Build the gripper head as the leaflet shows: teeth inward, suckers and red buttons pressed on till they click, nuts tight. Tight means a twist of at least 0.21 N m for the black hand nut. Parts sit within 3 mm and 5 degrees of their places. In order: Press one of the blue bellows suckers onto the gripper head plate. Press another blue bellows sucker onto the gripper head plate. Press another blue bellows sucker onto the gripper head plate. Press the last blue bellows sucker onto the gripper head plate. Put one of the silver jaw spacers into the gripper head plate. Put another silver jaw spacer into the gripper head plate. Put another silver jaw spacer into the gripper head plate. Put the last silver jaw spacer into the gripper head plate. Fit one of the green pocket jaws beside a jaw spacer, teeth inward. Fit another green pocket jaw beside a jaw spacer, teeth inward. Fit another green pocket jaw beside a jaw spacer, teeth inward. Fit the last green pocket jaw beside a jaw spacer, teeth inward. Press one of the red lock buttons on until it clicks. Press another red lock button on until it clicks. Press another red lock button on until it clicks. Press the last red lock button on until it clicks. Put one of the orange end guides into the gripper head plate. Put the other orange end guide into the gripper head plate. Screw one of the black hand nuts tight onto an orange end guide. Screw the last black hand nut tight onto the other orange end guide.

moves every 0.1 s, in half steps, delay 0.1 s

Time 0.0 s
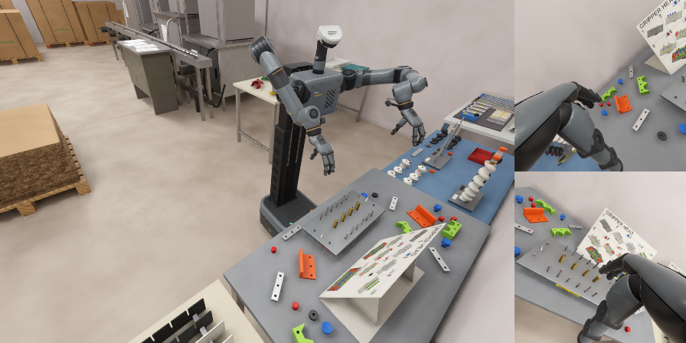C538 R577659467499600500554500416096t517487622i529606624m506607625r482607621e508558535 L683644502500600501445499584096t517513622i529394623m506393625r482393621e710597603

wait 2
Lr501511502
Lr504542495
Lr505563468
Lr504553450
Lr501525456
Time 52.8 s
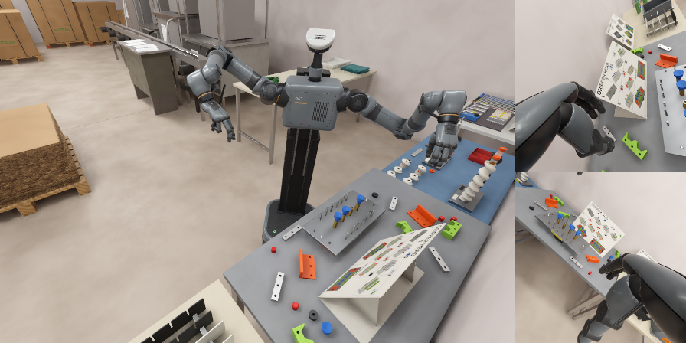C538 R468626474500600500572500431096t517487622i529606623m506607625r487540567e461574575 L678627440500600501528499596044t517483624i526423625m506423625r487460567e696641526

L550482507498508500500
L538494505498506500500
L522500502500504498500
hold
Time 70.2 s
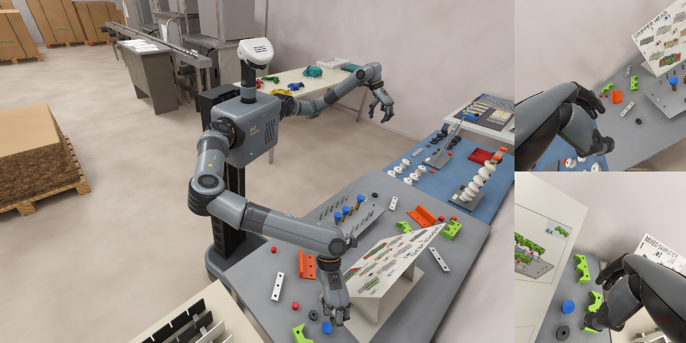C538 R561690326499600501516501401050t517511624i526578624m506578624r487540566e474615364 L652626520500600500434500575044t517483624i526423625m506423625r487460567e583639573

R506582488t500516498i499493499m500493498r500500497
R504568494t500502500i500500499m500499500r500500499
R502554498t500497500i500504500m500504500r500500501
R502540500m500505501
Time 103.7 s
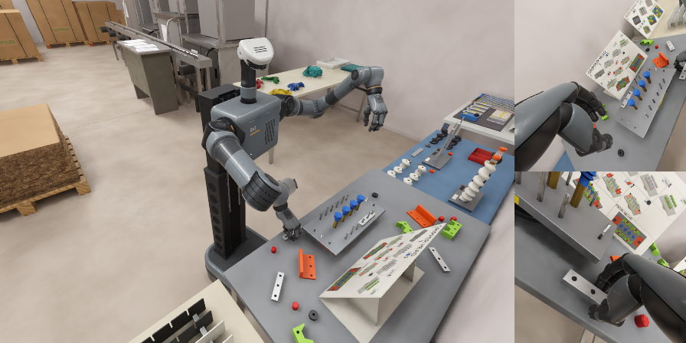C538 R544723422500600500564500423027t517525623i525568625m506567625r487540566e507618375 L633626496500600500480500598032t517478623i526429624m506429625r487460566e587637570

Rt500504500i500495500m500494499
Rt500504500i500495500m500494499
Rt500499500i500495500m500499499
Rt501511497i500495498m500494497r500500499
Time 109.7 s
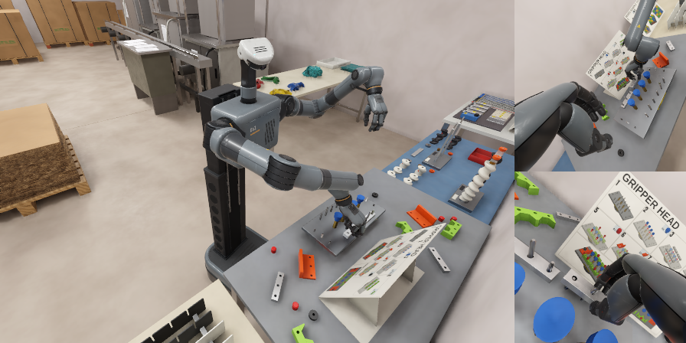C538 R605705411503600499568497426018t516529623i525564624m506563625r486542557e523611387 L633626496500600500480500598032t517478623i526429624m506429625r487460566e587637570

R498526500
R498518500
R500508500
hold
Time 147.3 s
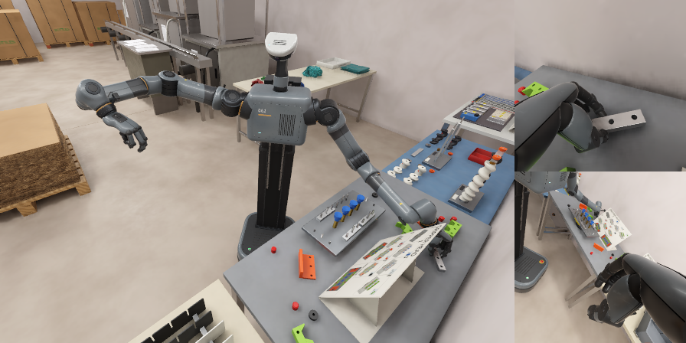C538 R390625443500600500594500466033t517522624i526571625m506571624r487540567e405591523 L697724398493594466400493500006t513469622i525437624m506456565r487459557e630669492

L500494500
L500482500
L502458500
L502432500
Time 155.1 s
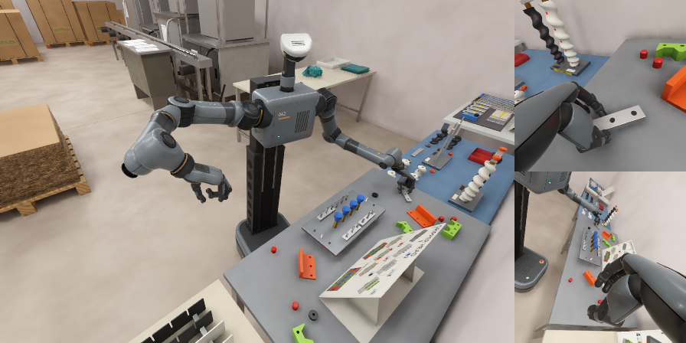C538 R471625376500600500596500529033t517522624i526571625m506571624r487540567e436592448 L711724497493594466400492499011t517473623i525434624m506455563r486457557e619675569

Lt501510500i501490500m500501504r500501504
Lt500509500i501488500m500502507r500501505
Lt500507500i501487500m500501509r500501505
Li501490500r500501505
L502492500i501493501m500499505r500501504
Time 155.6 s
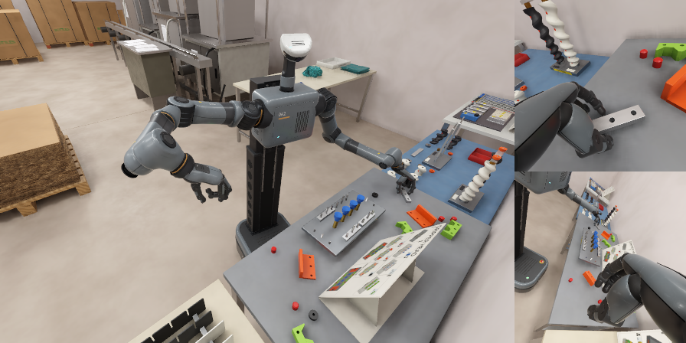C538 R471625376500600500596500529033t517522624i526571625m506571624r487540567e436592448 L711724497493594466400492500024t517481623i526423624m506457571r487458562e619675569

L502474500r500501504e508490508
L502458500i500502501e512488512
L500452500i499507500m500500501
L500462500i499507500
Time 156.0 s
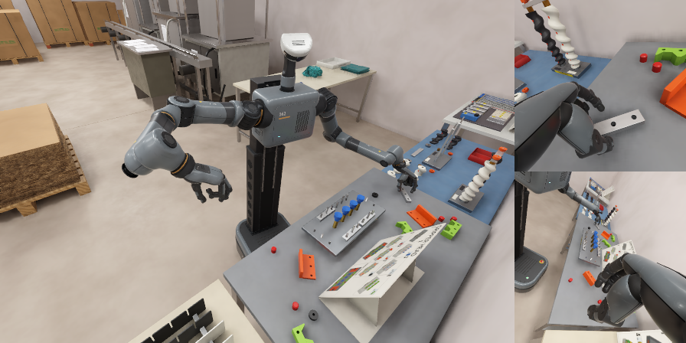C538 R472625376500600500596500529033t517522624i526571625m506571624r487540567e436591448 L711718497493594466400492499027t517482623i527419625m506456574r487459566e620674571

hold
L500496500i500502500
Li500501500
hold
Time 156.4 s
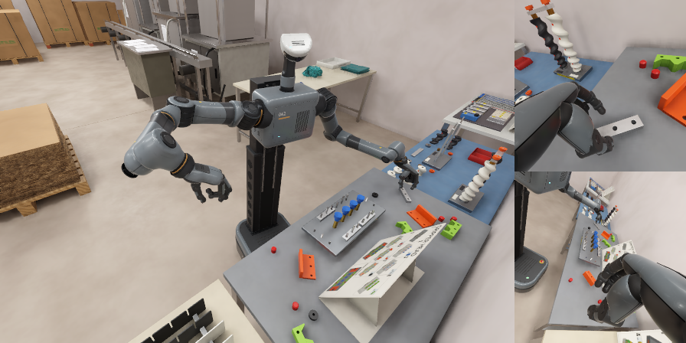C538 R471625376500600500596500529033t517522624i526571625m506571624r487540567e436591448 L711715497492594466400492499024t517482623i526425625m506456575r487459566e621673571

Lt500501501i500499501m500500501
Lt500507502i501491502m500499512
Lt500518501i502480501m500489531
Lt500526499i502476499m500461546
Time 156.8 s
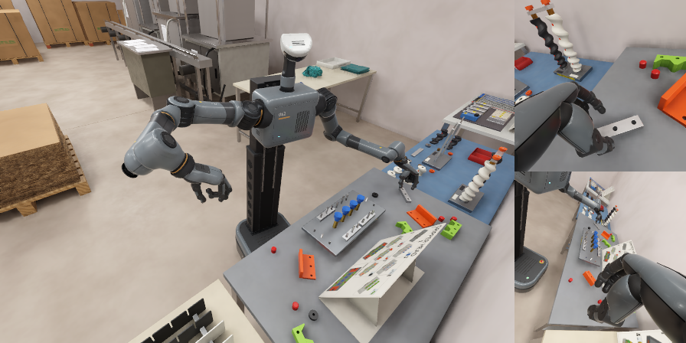C538 R471625376500600500596500529033t517522624i526571625m506571624r487540567e436591448 L711715497492594466400492499045t517493625i527411627m506452597r487459566e621673571

Lt500524497i502478496m500441536
Lm500455518
Lm500474502
Lm500488499
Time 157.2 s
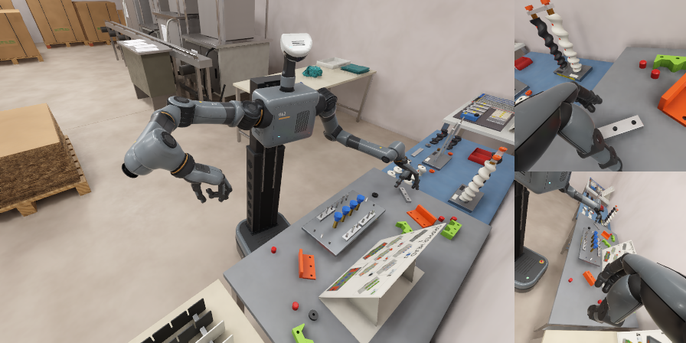C538 R471625376500600500596500529033t517522624i526571625m506571624r487540567e436591448 L711715497492594466400492499096t517512622i529398625m506401625r487459566e621673571

Lm500492500
L500490494506500500500t500496501i500503500m500508500
L500470486514500498500t500490502i499509500m500512500
L501462474524502495500t500489502i499509500m500512500
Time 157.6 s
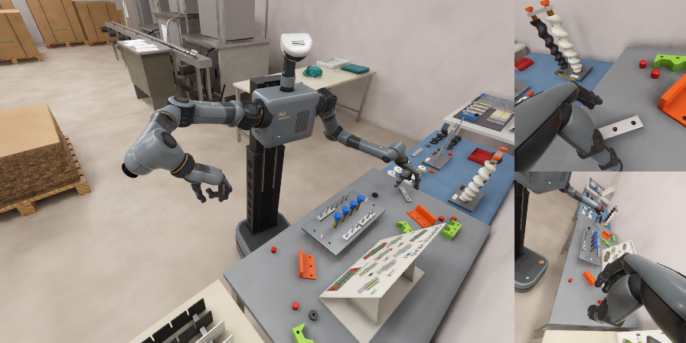C538 R471625376500600500596500529033t517522624i526571625m506571624r487540567e436591448 L711712495493595470400492499089t517508623i528403626m506403625r487459566e623673570

L499474466532502493500t500486501m500510500
L499494462534502493500t500489500i499506499m500512500
L499516464534502495500t500491499i499509499m500512500
L499530474526500495500t500491499i499509499m500512500
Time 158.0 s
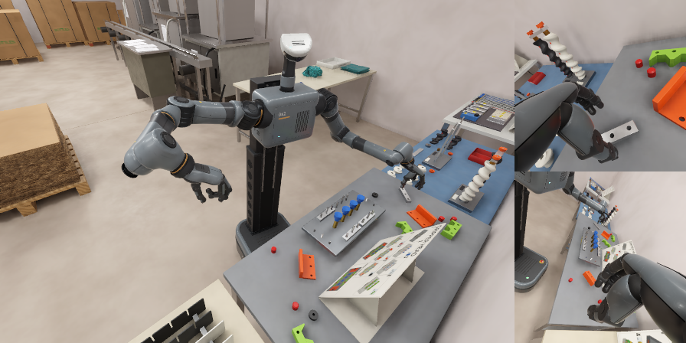C538 R471625376500600500596500529033t517522624i526571625m506571624r487540567e436591448 L711710489497600494400497499062t517494624i527413625m506416625r487459566e631671561

L500536486514500496500t500490500i499511500m500510500
L498530496t500489500i499507500m500505500
L498516500t500496500m500504500
L500504502t500497500i500504500
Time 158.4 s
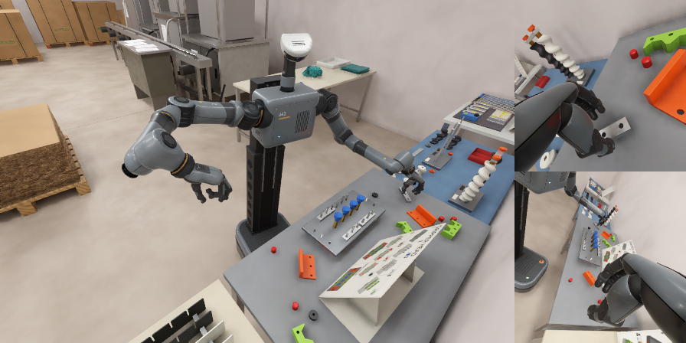C538 R471625376500600500596500529033t517522624i526571625m506571624r487540567e436591448 L711716487499600500400499499042t517483624i526423625m506426625r487459566e631672558

Lt500501500i500501500m500501500
Lt500494499i500504500m500503499r500500499
L498504500500506500500t500499500i500501500m500501500r500501500
L494516504500518500500t500491499i500505499m500504499r500500499
L494524504500520500500t500500501i500501500m500498500r500500501
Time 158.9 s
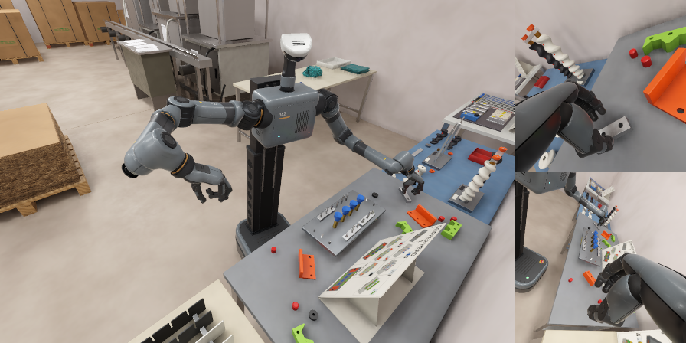C538 R471625376500600500596500529033t517522624i526571625m506571624r487540567e436591448 L711717487499600501400499503037t517480623i526426625m506428624r487460566e631671560

L498528502500512500500i500499500
L500526500
L500520500t500501500
L498512500
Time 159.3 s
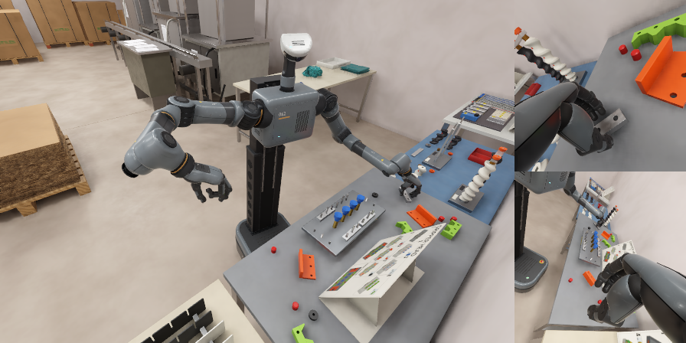C538 R471625376500600500596500529033t517522624i526571625m506571624r487540567e436591448 L710722488499600501401499510037t517480624i526426624m506426624r487460567e630672561

hold
hold
hold
L502500500
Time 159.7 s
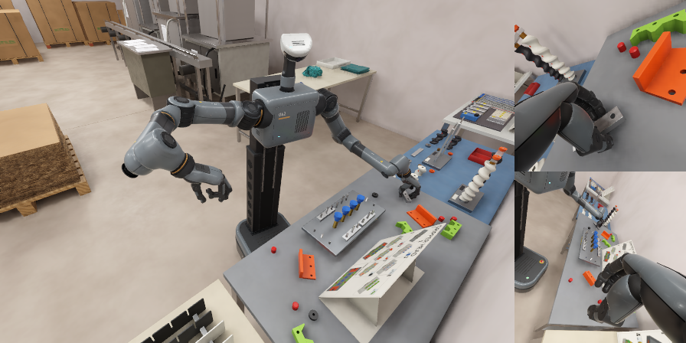C538 R471625376500600500596500529033t517522624i526571625m506571624r487540567e436591448 L710723488499600501401499510037t517480624i526426624m506426624r487460567e630672561

Lt500494499i500504500m500504500
hold
Lt500495500i500504500m500504500
Lt500497500i500504500m500504500
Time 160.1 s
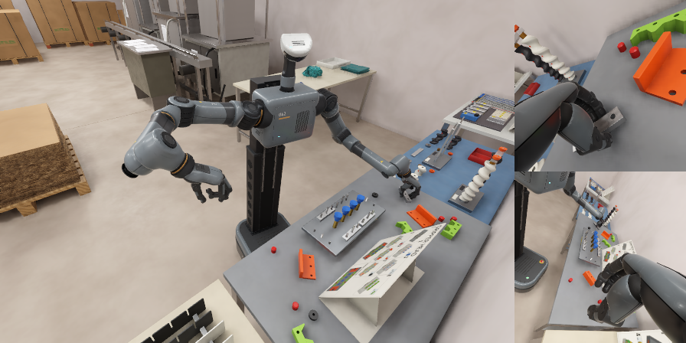C538 R471625376500600500596500529033t517522624i526571625m506571624r487540567e436591448 L710723488499600501401499510028t517475623i526430624m506430624r487460567e630672561

Lt500498500i500504500m500504500
Lt500497500i500504500m500504500
Lt500497500i500504500m500504500
Lt500497500i500505500m500504500
Lt500496499i500502499m500502499
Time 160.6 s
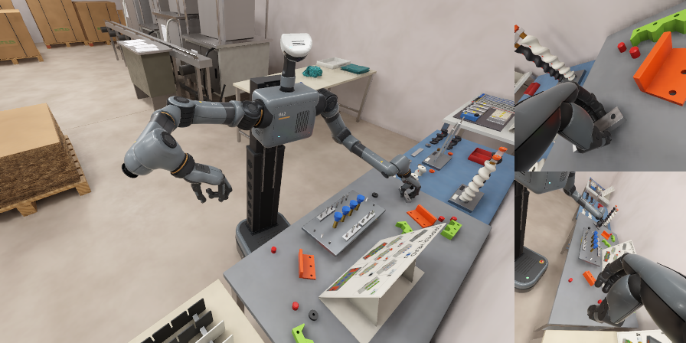C538 R471625376500600500596500529033t517522624i526571625m506571624r487540567e436591448 L710723488499600501401499510021t517473624i525435625m506435625r487460567e630672561

L500498500t501484495i499507498m500506497r500500497
L500492500t503473490i499512496m500511495e504494506
L500482500t503471489i499514496m500513495r500500497
L500468500i499515495m500514494r500500497
L500448500r500500497
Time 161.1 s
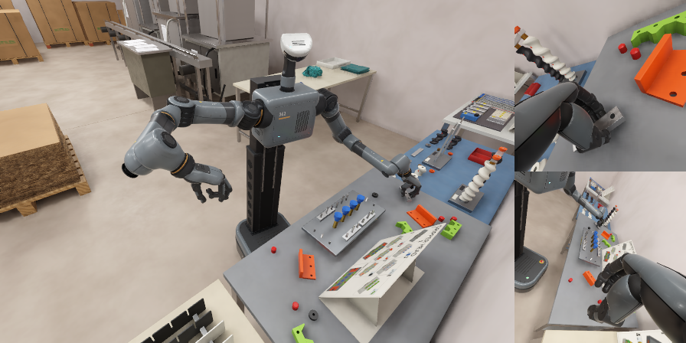C538 R472625376500600500596500529033t517522624i526571625m506571624r487540567e436591448 L710721488499600501401499510018t516470623i525435624m506435624r487459564e631671562

L500450500i499515495r500500497
L500474500t504472489r500500497
hold
L500498500r500499497
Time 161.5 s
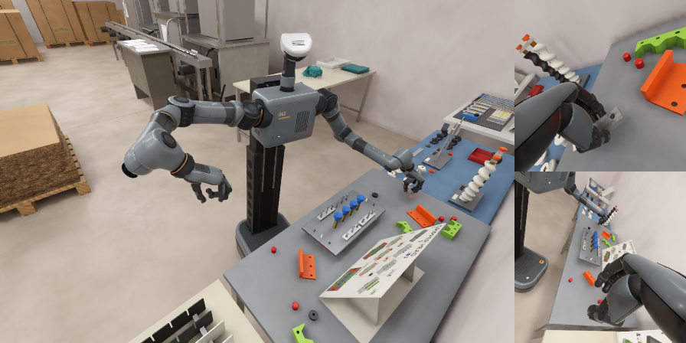C538 R471625376500600500596500529033t517522624i526571625m506571624r487540567e436591448 L710714488499600501401499510018t516470623i525435624m506435624r487459559e632670562

hold
B500500501
Lr500499499 B500500505
L500500500 B500500512
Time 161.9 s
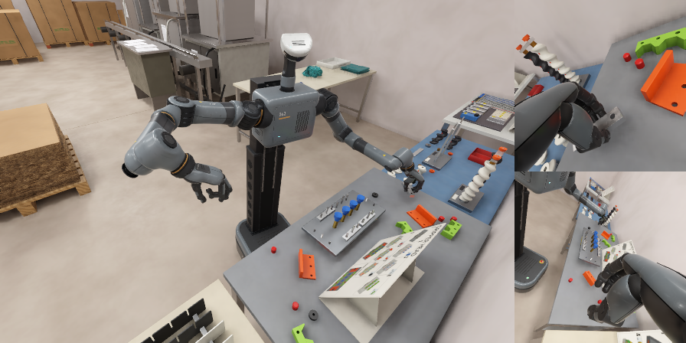C538 R472625376500600500596500529033t517522624i526571625m506571624r487540567e436591448 L710713488499600501401499510018t516470623i525435624m506435624r487458557e632670562

B500500520
B500500526
R504500500 L502500502 B500500531
B500500537
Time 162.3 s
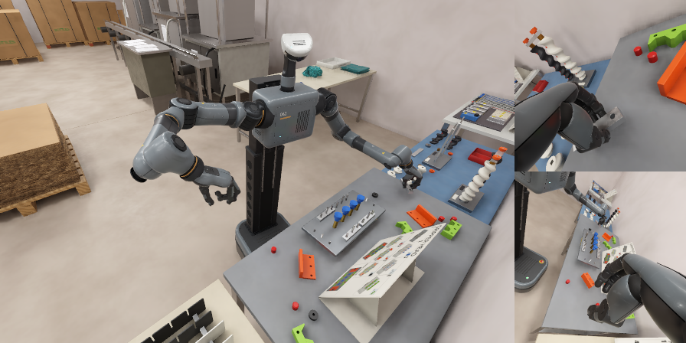C538 R481625372500600500594500535033t517522624i526571625m506571624r487540567e442591441 L713713499499600501400499504018t516470623i525435624m506435624r486458557e629670569

B500500543
L500500502 B500500548
L500500502 B500500552
R502498500 B500500557
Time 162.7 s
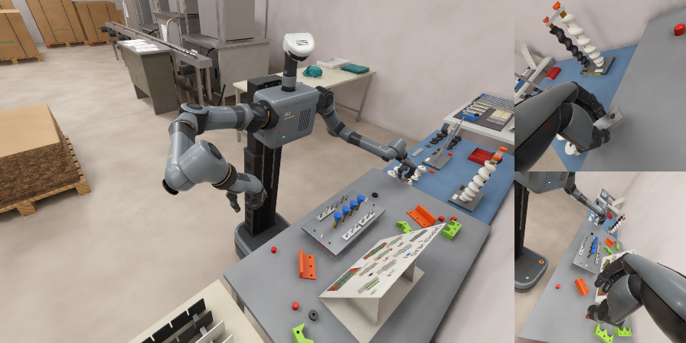C538 R503625367500600500588500547033t517522624i526571625m506571624r487540567e456591429 L715714523499600501400499491018t516470623i525435624m506435624r486458557e623670583

L500498502 B500500562
B500500567
L500500502 B500500571
B500500574
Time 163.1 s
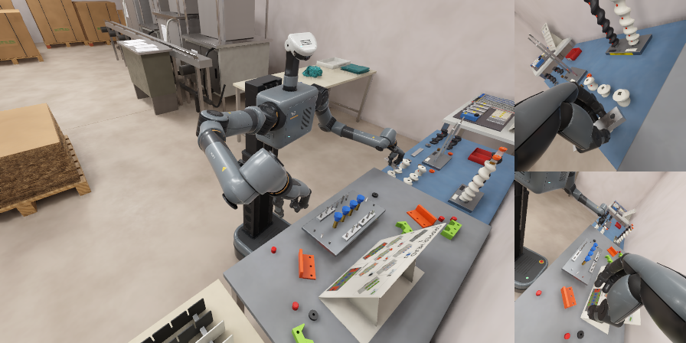C538 R535625364500600500578500563033t517522624i526571625m506571624r487540567e477591416 L714713558499600500404499472018t516470623i525435624m506435624r486458557e611670599

R500500502 Lt505473489 B500500577
B500500580
B500500583
B500500585
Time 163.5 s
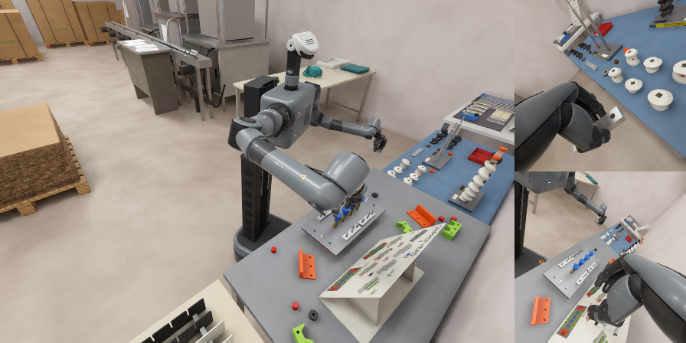C538 R573625369500600500561500579033t517522624i526571625m506571624r487540567e506591407 L703714599499600500413499451018t517470623i525435624m506435624r486458557e593670616

B500500586
L498498502 B500500587
B500500588
R500498500 B500500588
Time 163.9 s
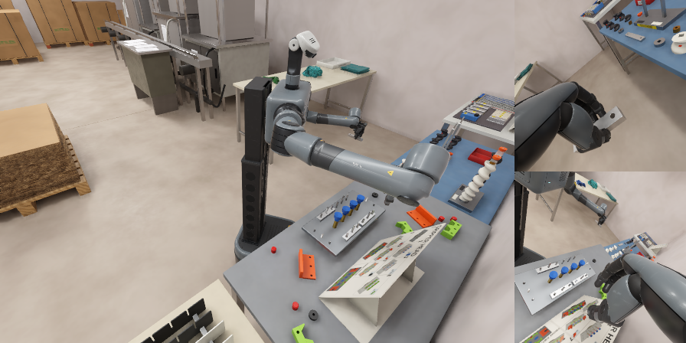C538 R613625385500600500539500592033t517522624i526571625m506571624r487540567e539591404 L680713640499600499428499431018t517470623i525435624m506435624r486458557e570670629

B500500587
B500500586
B500500585
B500500582
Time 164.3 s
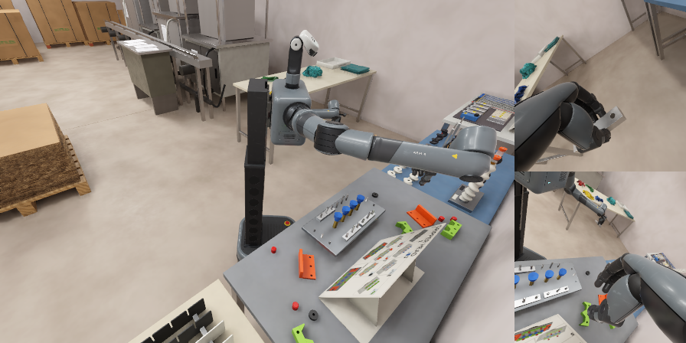C538 R648625410500600500514500599033t517522624i526571625m506571624r487540567e571592410 L648713674499600499448499415018t517470623i525435624m506435624r486458557e544670635

R498500500 B500500580
B500500578
B500500575
B500500571
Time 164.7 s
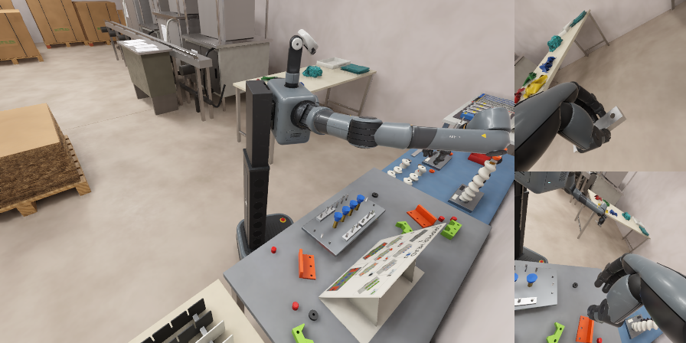C538 R674625441500600500491500600033t517522624i526571625m506571624r487540567e598592422 L611713697499600499470499405018t517470623i525435624m506435624r486458557e520670635

L502500498 B500500567
B500500562
B500500557
B500500552
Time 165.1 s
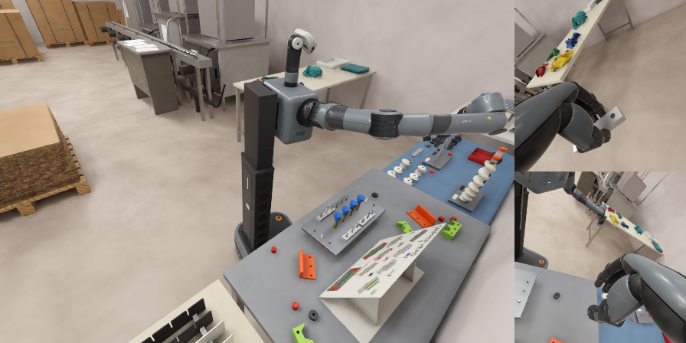C538 R690625473500600500470500595033t517522624i526571625m506571624r487540567e618592436 L574714710499600499491499400018t517470623i525435624m506435624r486458557e501670631

R498500498 B500500548
B500500542
R500500498 L500498500 B500500536
R500500498 L502498500 B500500530
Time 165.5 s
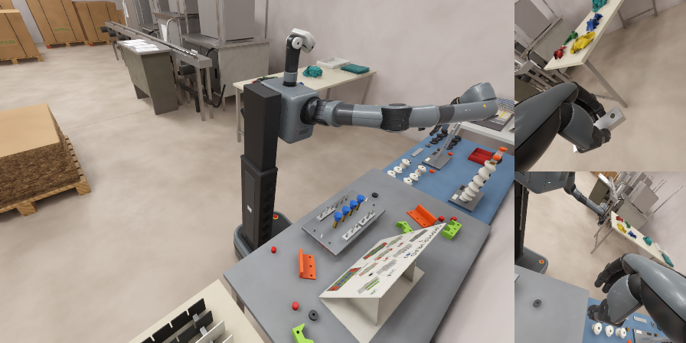C538 R696625494500600500458500591033t517522624i526571625m506571624r487540567e629591448 L551714714500600499504499400018t517470623i525435624m506435624r486458557e488670626

B500500525
R500500496 B500500518
L502498498 B500500512
hold
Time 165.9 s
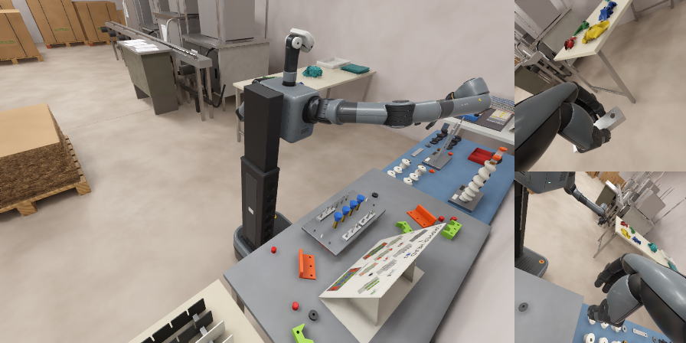C538 R698625503500600500453500588033t517522624i526571625m506571624r487540567e634591454 L541714715500600499509499400018t517470623i525435624m506435624r486458557e483670623

B496500501
R500500498 B487500500
B476500500
B465500499
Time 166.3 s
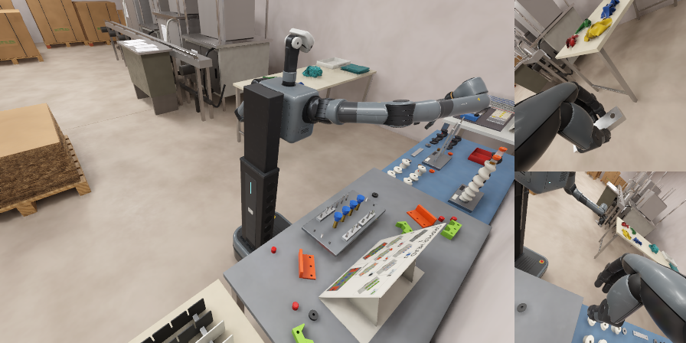C538 R696626502500600500452500588033t517522624i526571625m506571624r487540567e630591451 L538714713499600498510498401018t517470623i525435624m506435624r486458557e479670620

B454500499
B446500499
B440500500
B436500500
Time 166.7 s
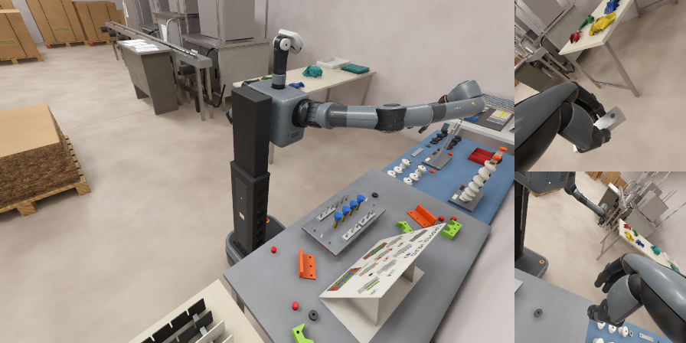C538 R679625489500600500452500588033t517522624i526571625m506571624r487540567e612591437 L521714700499600499510499400018t517470623i525435624m506435624r486458557e462670606

B434500500
B434500500
B435500499
B440500499
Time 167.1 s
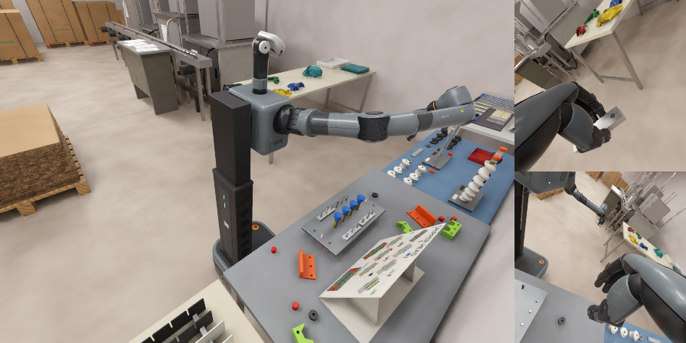C538 R657625471500600500452500588033t517522624i526571625m506571624r487540567e590591419 L499713682500600499510499400018t517470623i525435624m506435624r486458557e439670588

B447500499
B456500500
B465500500
B476500500
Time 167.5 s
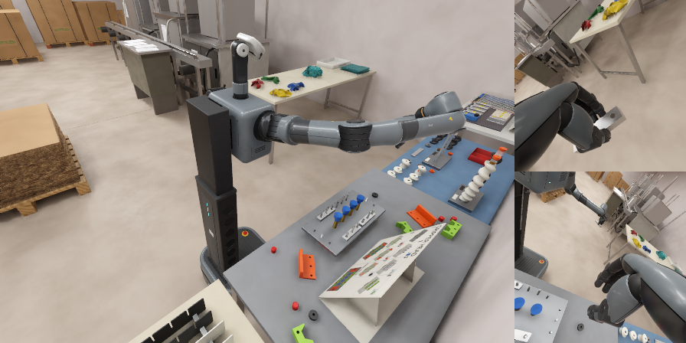C538 R639625457500600501452500588033t517522624i526571625m506571624r487540567e575591407 L482713669500600499510499400018t517470623i525435624m506435624r486458557e424670576

B487500500
B496500497
B500500488
Lt503473490i499516495m500514494 B501500475
